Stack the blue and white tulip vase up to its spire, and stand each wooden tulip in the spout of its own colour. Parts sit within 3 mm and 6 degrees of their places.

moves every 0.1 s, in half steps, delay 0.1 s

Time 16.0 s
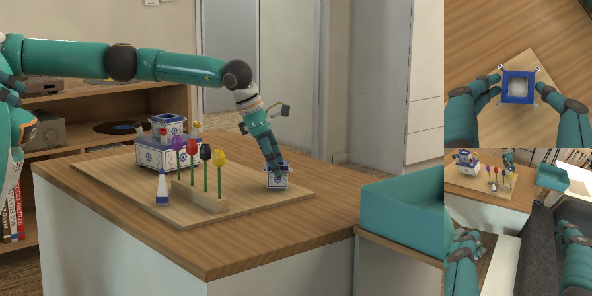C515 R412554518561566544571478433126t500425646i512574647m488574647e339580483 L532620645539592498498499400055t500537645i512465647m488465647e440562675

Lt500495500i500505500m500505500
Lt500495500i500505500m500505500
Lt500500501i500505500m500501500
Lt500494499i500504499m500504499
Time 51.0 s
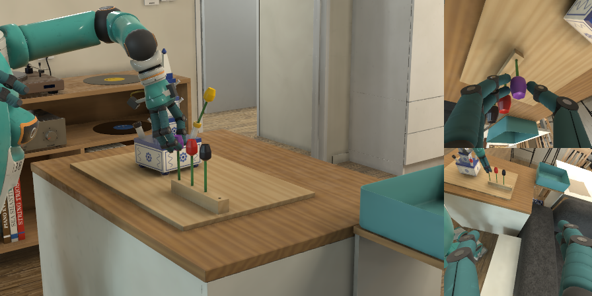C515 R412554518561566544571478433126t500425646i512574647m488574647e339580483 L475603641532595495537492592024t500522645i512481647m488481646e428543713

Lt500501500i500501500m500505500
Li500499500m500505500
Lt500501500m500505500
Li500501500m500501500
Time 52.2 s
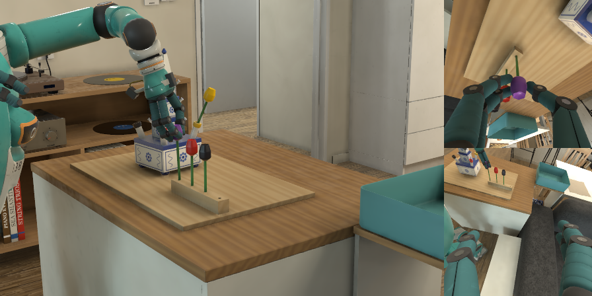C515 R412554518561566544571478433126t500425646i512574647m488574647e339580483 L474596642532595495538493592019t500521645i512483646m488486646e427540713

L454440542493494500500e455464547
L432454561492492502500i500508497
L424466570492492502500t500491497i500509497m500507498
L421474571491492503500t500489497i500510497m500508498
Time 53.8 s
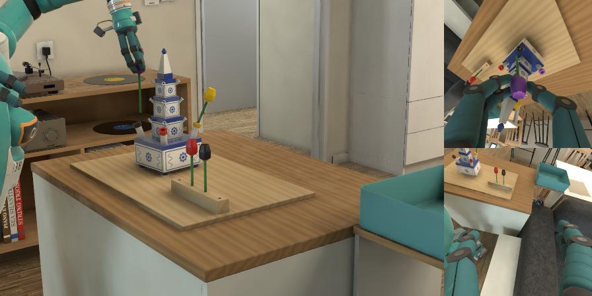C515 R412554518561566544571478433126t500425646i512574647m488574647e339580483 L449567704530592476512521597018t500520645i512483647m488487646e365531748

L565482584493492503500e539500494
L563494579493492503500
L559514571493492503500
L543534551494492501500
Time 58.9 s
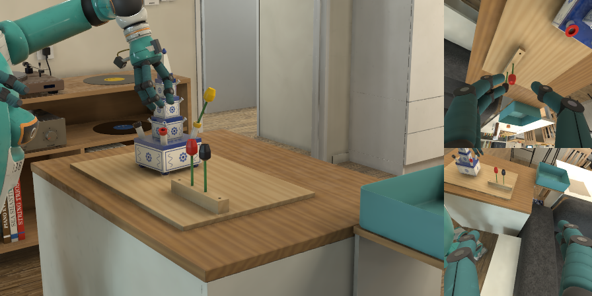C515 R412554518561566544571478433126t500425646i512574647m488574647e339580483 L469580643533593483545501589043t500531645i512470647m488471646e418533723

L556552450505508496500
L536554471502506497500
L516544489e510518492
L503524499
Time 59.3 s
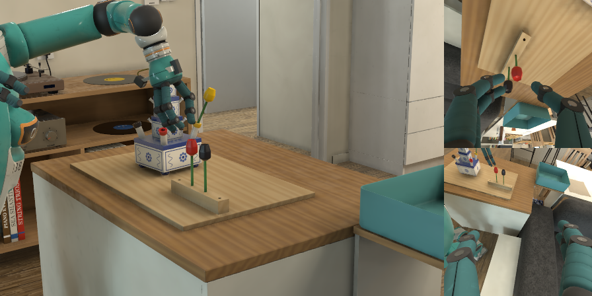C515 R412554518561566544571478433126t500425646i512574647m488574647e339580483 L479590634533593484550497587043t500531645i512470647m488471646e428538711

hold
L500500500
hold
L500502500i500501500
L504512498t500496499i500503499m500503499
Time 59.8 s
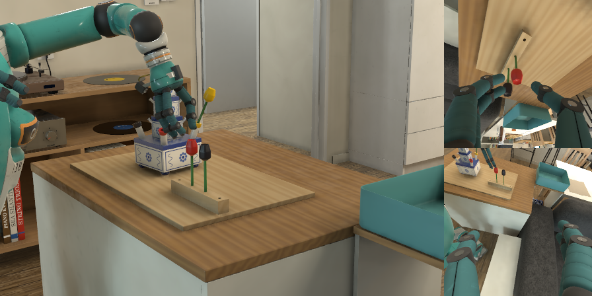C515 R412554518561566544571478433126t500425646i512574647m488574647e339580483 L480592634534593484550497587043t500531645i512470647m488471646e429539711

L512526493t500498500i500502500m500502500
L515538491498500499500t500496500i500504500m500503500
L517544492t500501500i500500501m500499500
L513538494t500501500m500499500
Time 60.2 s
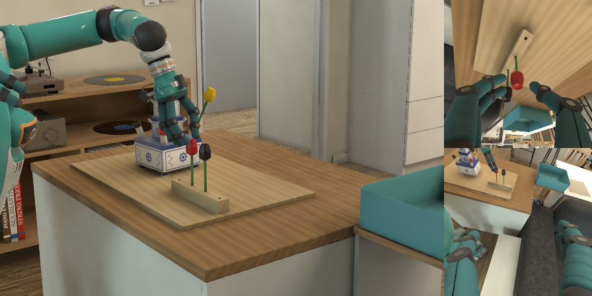C515 R412554518561566544571478433126t500425646i512574647m488574647e339580483 L482599633534593484550497587037t500527645i512474647m488473646e430542709

L510528495i500499500
hold
L503504499
L500500500
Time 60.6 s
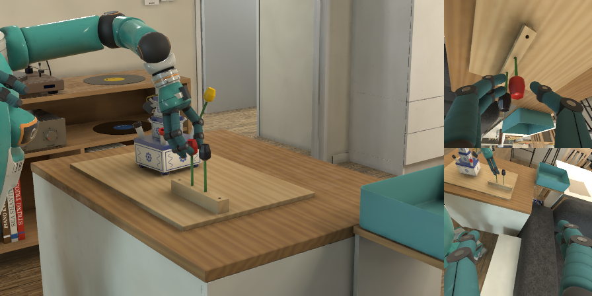C515 R412554518561566544571478433126t500425646i512574647m488574647e339580483 L484603632535592484550497587039t500529645i512473647m488472646e431546708

hold
Lt500497501i500505500m500503501
Lt500496501m500504501
Lt500496500i500505500m500505500
Lt500495500i500505500m500506500
Lt500495500i500505500m500506500
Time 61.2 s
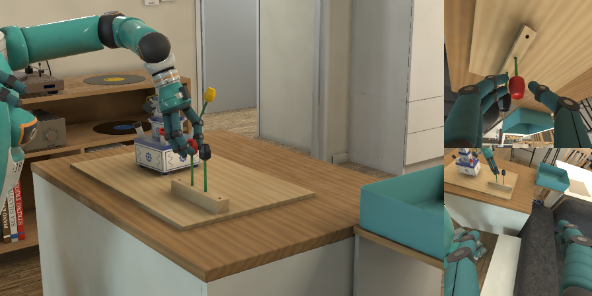C515 R412554518561566544571478433126t500425646i512574647m488574647e339580483 L484603632535592484550497587032t500525646i512477647m488476647e431546708

Lt500495500i500505500m500505500
Lt500495500i500505500m500506500
Lt500499500i500501500m500506500
Lm500506500
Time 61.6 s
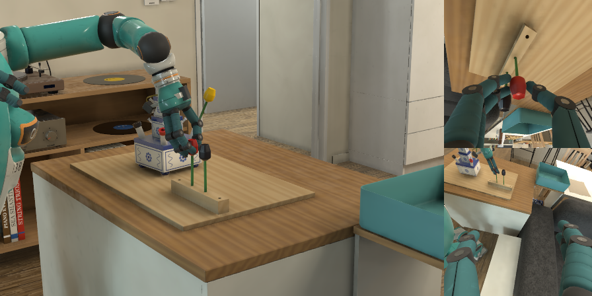C515 R412554518561566544571478433126t500425646i512574647m488574647e339580483 L484603632535592484550497587022t500521646i512481647m488482647e431546708

Lt500500499m500506499
Lt500493498i500506499m500503499
Lt500488496i500509497m500505497
L500498500t500488496
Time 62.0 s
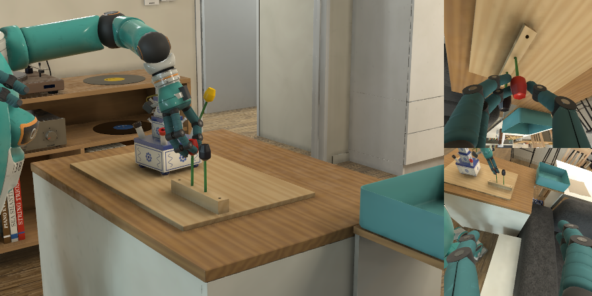C515 R412554518561566544571478433126t500425646i512574647m488574647e339580483 L484603632535592484550497587020t500521646i512482647m488486647e431546708

L500482500m500506497
L501462503m500506498
L501442503503502499500i500509497
L497432508506504499500
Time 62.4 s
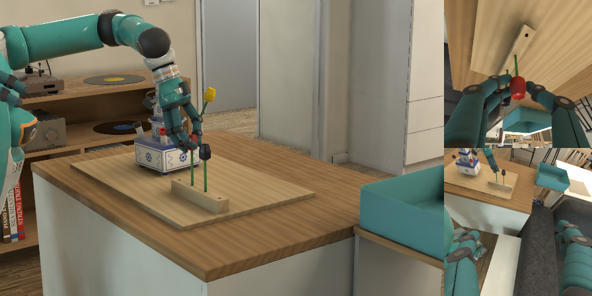C515 R412554518561566544571478433126t500425646i512574647m488574647e339580483 L484600632535592483550497587018t500519645i512482647m488486646e431544708

L483428527512512500500e482452512
L469432549519520500500e473448523
L461438561524524499500
L459450564525524502500
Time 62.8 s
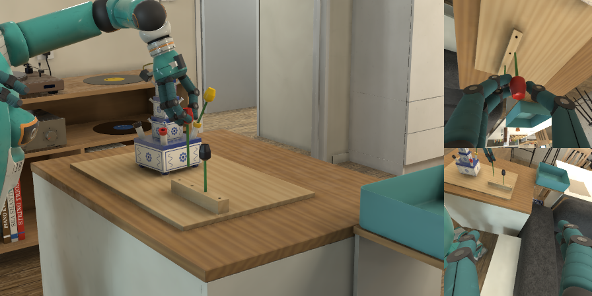C515 R412554518561566544571478433126t500425646i512574647m488574647e339580483 L480585638534593488557490582018t500519645i512482647m488486646e427535711

L458456566527524503500t500489497i500510497m500507498
L457458567527524503500t500487496i500511496m500508497
L455460566526522505500t500486495i500512496m500509497
L459468564520520506500
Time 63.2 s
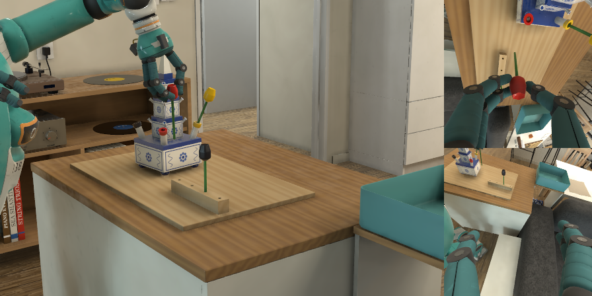C515 R412554518561566544571478433126t500425646i512574647m488574647e339580483 L471574652532595500571476567018t500519646i512482647m488486646e420527718

L470488550514514504500
L484508532508508503500
L496512514t500489496i500511497m500507498
L501504503502500501500t500491497i500509497m500505498
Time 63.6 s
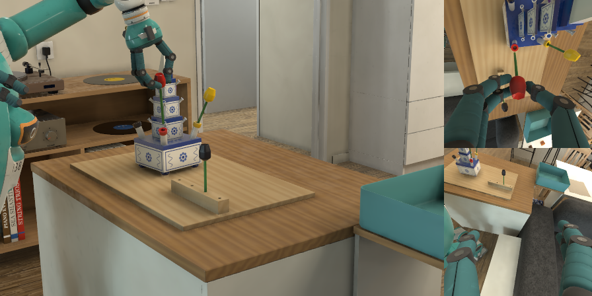C515 R411554518561566544571478433126t500425646i512574647m488574647e339580483 L464571663530595507578471555017t500519645i512482647m488487646e413526724

hold
hold
L497508501502500501500
L495516504503500499500
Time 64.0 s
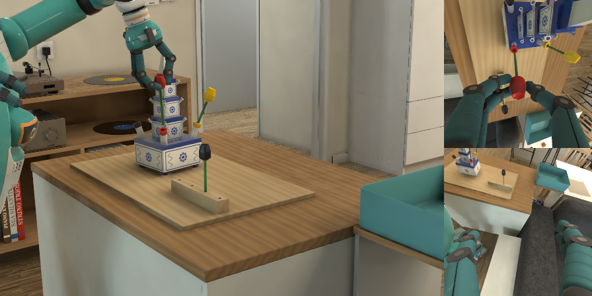C515 R412554518561566544571478433126t500425646i512574647m488574647e339580483 L464572663529595508578471555018t500519646i512482647m488486646e413526724

L497520505503500499500
L498520506
L500524507
L501526510
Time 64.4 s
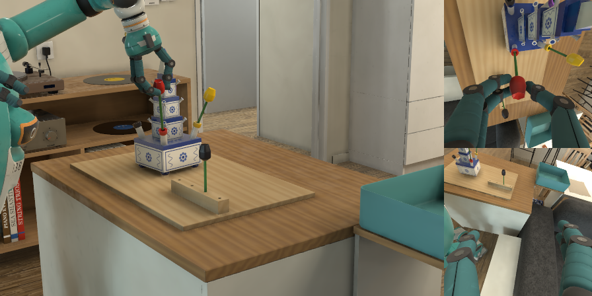C515 R412554518561566544571478433126t500425646i512574647m488574647e339580483 L463576664529595509578470555018t500519646i512482647m488486646e413528725

L500528512
L500530512e493504507
L501528510e496506507
L500522507
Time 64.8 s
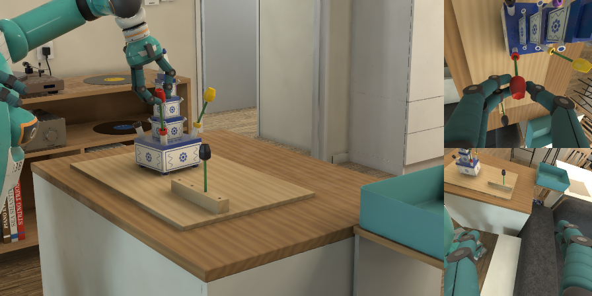C515 R412554518561566544571478433126t500425646i512574647m488574647e339580483 L463582666529595510578470555018t500519646i512482647m488486646e412529727

L500516504
hold
hold
hold
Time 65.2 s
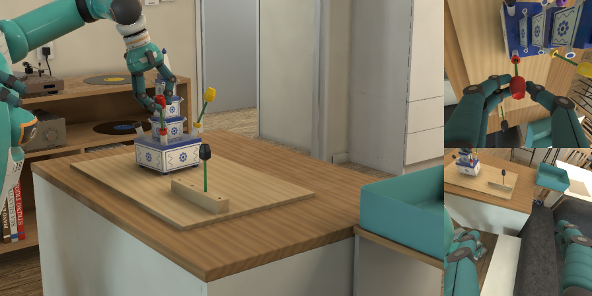C515 R412554518561566544571478433126t500425646i512574647m488574647e339580483 L463585667529595510578470555018t500519646i512482647m488486646e412531728

L500498500t500495498i500505498m500503499
Lt500501500i500501500m500501500
L500498500t500501500i500499500m500498500
L498494499t500502500i500497500m500497500
L494482498t500503500i500496500m500496500
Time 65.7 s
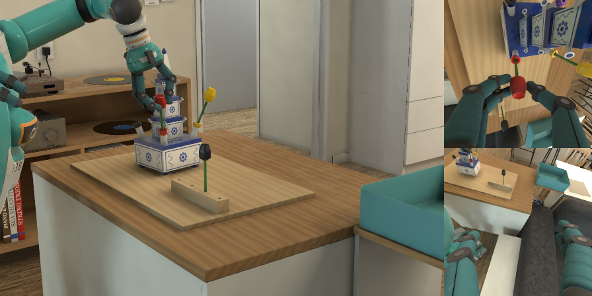C515 R412554518561566544571478433126t500425646i512574647m488574647e339580483 L463585667529595510578470555021t500521646i512480647m488485647e412531728

L493470493t500508500i500492500m500490500
L502464475496502502500t500509500i500491500m500487500
L516468453491504503500
L535490435485506505500i500497499
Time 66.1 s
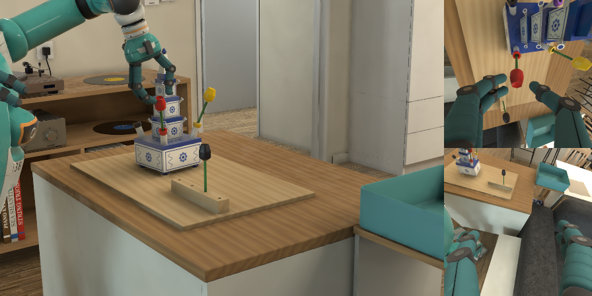C515 R411554518561566544571478433126t500425646i512574647m488574647e339580483 L463578664529596507579472554039t500529646i512472647m488474647e413529726

L550512423480508506500
L557526418477510506500
L557528418477510506500e544528454
L556528420478510505500
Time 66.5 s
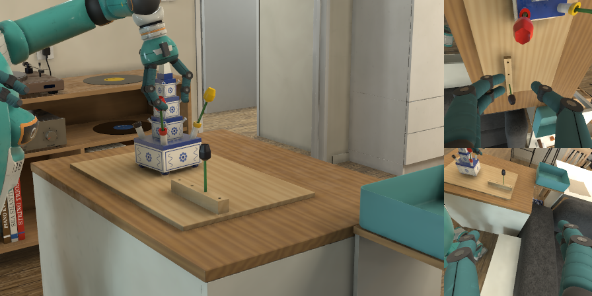C515 R412554518561566544571478433126t500425646i512574647m488574647e339580483 L474581647524597491583484553043t500531646i512471646m488470647e422532717

L556528420478510505500
L554530423478510505500
L549532432482508503500
L533532452487504501500
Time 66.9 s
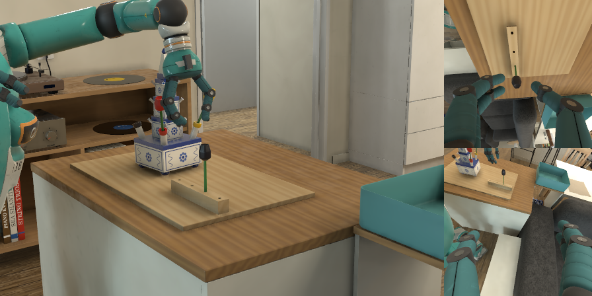C515 R412554518561566544571478433126t500425646i512574647m488574647e339580483 L487588628518595473588496548043t500531646i512471646m488470647e433541703

L517530473
L506518490
L501508498
hold
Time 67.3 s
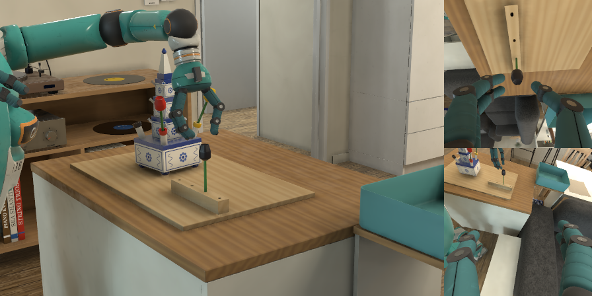C515 R412554518561566544571478433126t500425646i512574647m488574647e339580483 L489592625518594471588498547043t500531646i512471646m488470647e434544701

hold
L503512495498500499500t500499500
L506526490t500495499i500503500m500503500
L509538487498502499500t500498500i500502500m500502500
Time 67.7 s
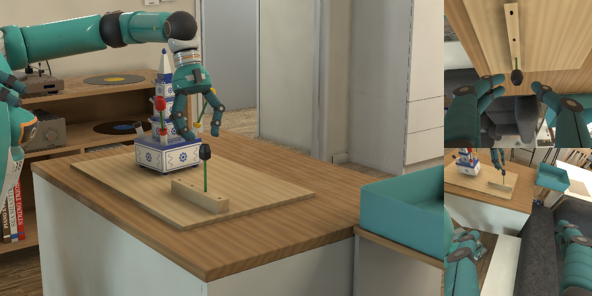C515 R412554518561566544571478433126t500425646i512574647m488574647e339580483 L490594624519594470588498547043t500530646i512471646m488470647e434545701

L510540485t500496499i500503499m500504499
L509538487t500501500i500501500m500501500
L504528491t500501500
L502514494
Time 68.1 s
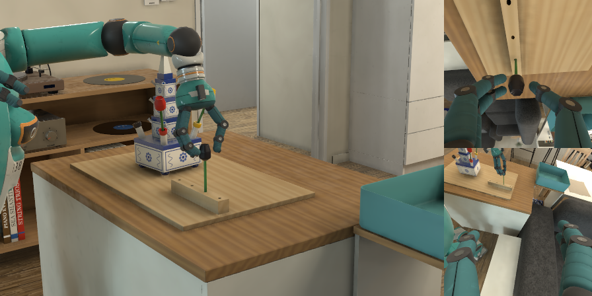C515 R412554518561566544571478433126t500425646i512574647m488574647e339580483 L492602621519593470588498547037t500528645i512473646m488473646e436550698

hold
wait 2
Lt500495500i500505500m500505500
hold
Lt500495500i500505500m500505500
